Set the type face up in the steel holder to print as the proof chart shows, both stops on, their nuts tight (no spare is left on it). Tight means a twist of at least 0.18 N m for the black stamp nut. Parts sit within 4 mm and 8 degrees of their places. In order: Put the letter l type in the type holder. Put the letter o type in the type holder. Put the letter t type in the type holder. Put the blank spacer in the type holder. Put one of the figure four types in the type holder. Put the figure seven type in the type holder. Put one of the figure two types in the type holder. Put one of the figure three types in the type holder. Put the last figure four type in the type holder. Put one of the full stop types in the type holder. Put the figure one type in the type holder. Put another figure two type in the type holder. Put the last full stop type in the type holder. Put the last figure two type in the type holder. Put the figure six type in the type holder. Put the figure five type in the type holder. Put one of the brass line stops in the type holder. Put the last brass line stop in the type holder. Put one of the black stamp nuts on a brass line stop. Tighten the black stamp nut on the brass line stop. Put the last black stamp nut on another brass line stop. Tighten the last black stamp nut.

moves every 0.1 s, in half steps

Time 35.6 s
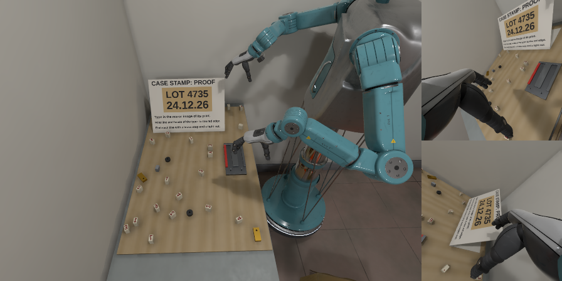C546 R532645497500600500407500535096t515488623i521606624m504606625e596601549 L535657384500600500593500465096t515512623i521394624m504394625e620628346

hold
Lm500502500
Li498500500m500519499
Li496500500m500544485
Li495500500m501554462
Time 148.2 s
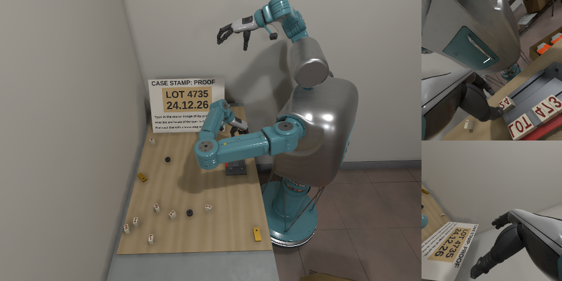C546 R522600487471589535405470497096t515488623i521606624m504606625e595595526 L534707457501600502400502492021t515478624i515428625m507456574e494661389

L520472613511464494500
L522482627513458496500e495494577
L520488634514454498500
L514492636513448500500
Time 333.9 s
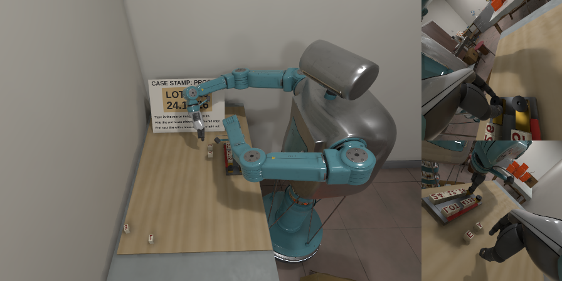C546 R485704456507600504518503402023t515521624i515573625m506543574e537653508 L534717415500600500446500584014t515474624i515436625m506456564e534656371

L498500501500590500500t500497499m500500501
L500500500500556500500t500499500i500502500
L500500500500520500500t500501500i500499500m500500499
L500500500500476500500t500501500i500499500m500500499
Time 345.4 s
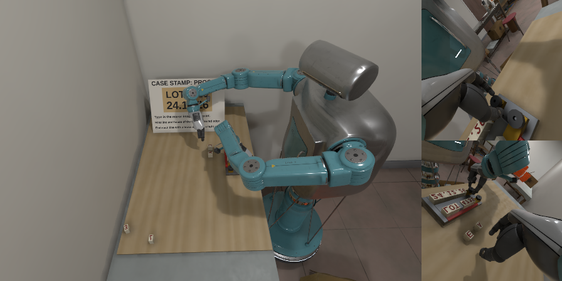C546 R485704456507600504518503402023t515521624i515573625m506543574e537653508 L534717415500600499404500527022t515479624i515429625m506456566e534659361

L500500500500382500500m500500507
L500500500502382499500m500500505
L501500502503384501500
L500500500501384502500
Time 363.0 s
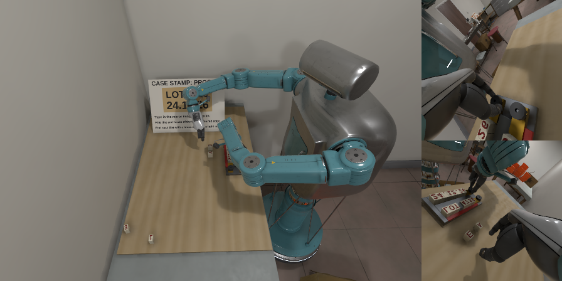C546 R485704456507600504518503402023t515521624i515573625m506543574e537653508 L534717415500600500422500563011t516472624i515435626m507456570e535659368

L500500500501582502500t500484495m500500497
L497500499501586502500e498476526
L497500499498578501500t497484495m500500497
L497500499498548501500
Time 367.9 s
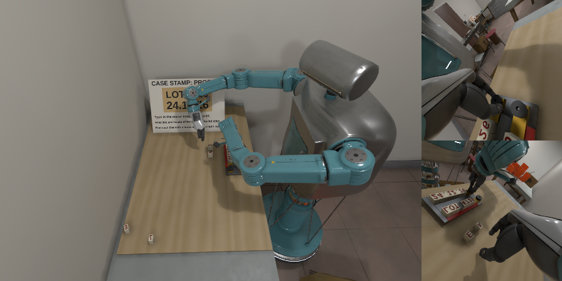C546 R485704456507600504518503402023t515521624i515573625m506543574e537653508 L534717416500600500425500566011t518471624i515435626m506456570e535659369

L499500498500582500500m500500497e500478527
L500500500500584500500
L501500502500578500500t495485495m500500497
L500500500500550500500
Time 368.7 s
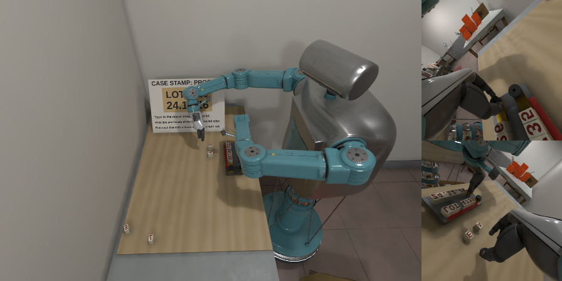C546 R485704456507600504518503402023t515521624i515573625m506543574e537653508 L534717415500600500480500598011t522472624i515435626m506456566e535655373

Lt499502500i500497500m500500501
Lt499503500i500497500
Lt498506500i500493500m500500502
Lt496506501m500500502
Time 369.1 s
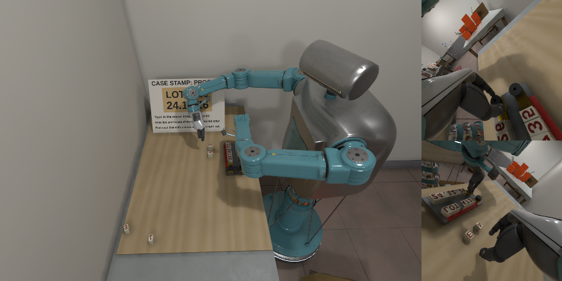C546 R485704456507600504518503402023t515521624i515573625m506543574e537653508 L534717415500600500480500598017t521475624i515431626m506456567e535655373

Lt496504501m500500502
Lt496501501i500499500m500501505
Lm500501505
Lm500500504
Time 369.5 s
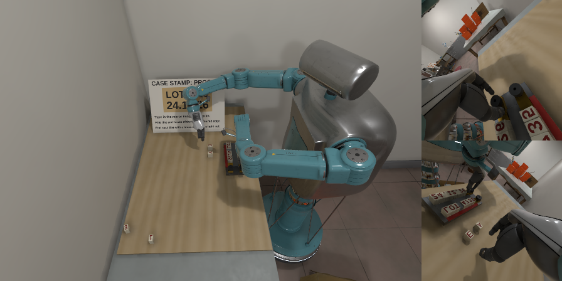C546 R485704456507600504518503402023t515521624i515573625m506543574e537653508 L534717415500600500480500598022t516479625i515427626m506457572e535655373

hold
hold
L500494500m500500501
L500484500
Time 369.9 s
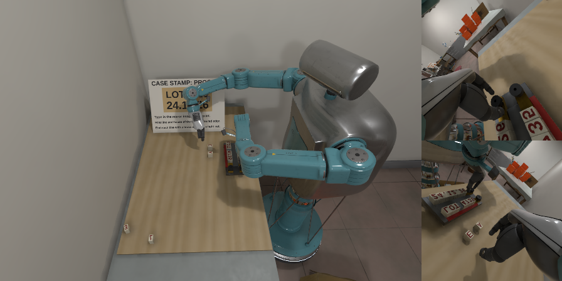C546 R485704456507600504518503402023t515521624i515573625m506543574e537653508 L534717415500600500480500598022t516479625i515427626m506457574e535654373

L500468500e494472500
L500450500t499502500i500499500e489452499
L500422500t499507500i500494500e489428499
L500398500e492408501
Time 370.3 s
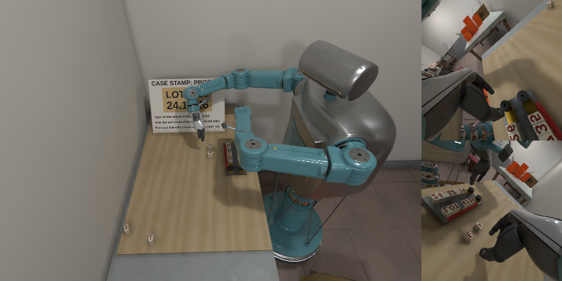C546 R485704456507600504518503402023t515521624i515573625m506543574e537653508 L534703415500600500480500598028t515483625i515423626m506457574e533645373

L500390500e498400501
L500398500e504406501
L500418500e508422499
L500440500e509444501
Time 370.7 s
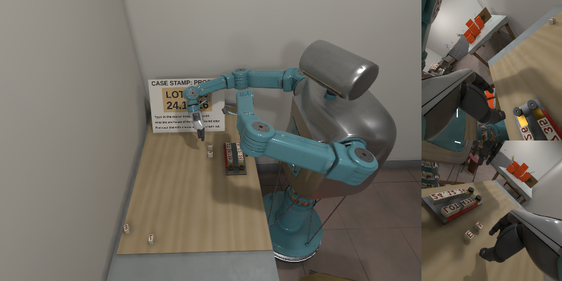C546 R485704456507600504518503402023t515521624i515573625m506543574e537653508 L534684415500600500480499598032t515485625i515421626m506457574e533625373

L500464500e507466502
L500480500e504480501
L500492500
hold
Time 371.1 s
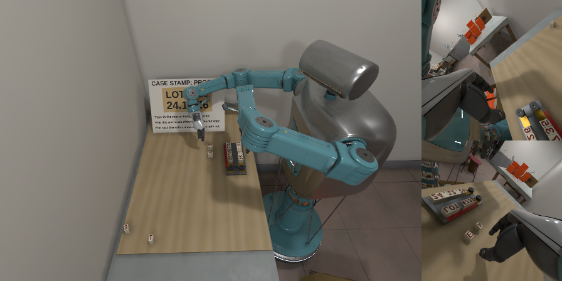C546 R485704456507600504518503402023t515521624i515573625m506543574e537653508 L534680415500600500480500598032t515485625i515421626m506457574e534620373

hold
hold
hold
hold
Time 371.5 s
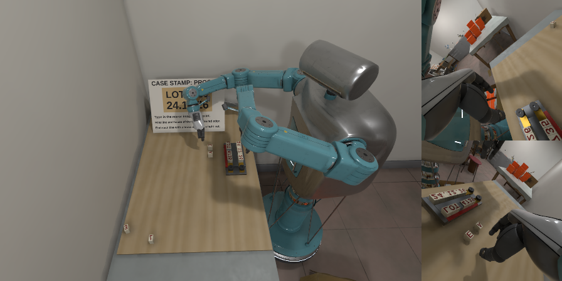C546 R485704456507600504518503402023t515521624i515573625m506543574e537653508 L534680415500600500480500598032t515485625i515421626m506457574e534620373

hold
hold
hold
hold
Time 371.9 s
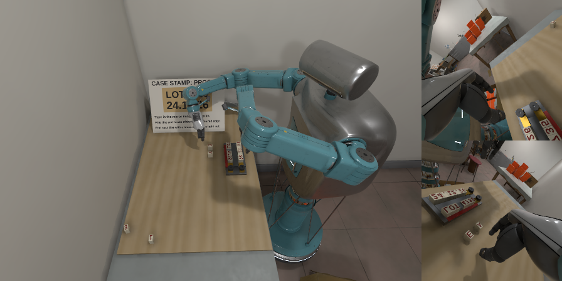C546 R485704456507600504518503402023t515521624i515573625m506543574e537653508 L534680415500600500480500598032t515485625i515421626m506457574e534620373

done
